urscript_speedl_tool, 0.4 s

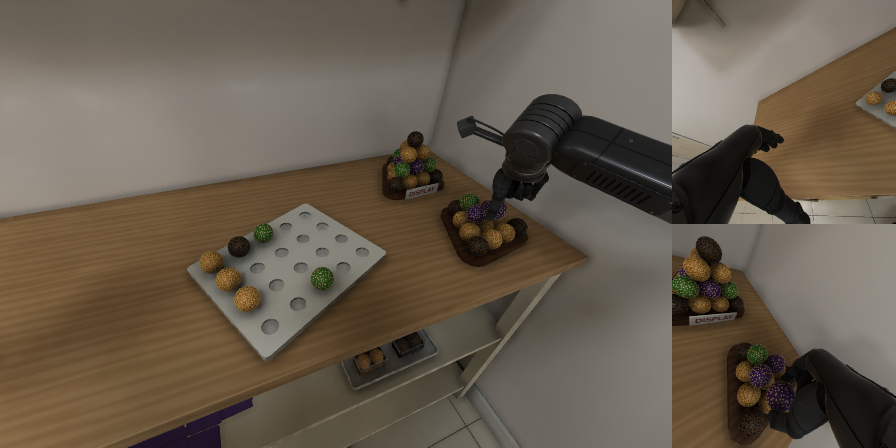R 340 335 475, -1 100 0, 64 1 77, 25, tips 15 18 124, 15 72 125, 6 45 63, -10 43 56, -22 42 51. L -340 210 97, 0 100 0, 68 0 -73, 96, tips 15 12 123, 21 -106 124, 4 -106 125, -13 -107 122, -28 -104 102. Base. Head -15 33. Camera 452, 2 63 77, 100 -3 0

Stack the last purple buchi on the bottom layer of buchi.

speedl(in_tool([-0.035, 0.079, 0.059, 0.00, 0.00, 0.67]), a=5) # right
rq_move(229) # right
set_thumb([0.000, 0.000, 0.000]) # right
set_index([0.000, 0.000, 0.000]) # right
set_middle([0.000, 0.000, 0.000]) # right
set_ring([0.000, 0.000, 0.000]) # right
set_little([0.000, 0.000, 0.000]) # right
speedl(in_tool([0.000, 0.000, 0.000, 0.00, 0.00, 0.00]), a=5) # left
rq_move(0) # left
set_thumb([0.000, 0.000, 0.000]) # left
set_index([0.000, 0.000, 0.000]) # left
set_middle([0.000, 0.000, 0.000]) # left
set_ring([0.000, 0.000, 0.000]) # left
set_little([0.000, 0.000, 0.000]) # left
set_base([0.000, 0.000, 0.000])
set_head([0.00, 0.00])
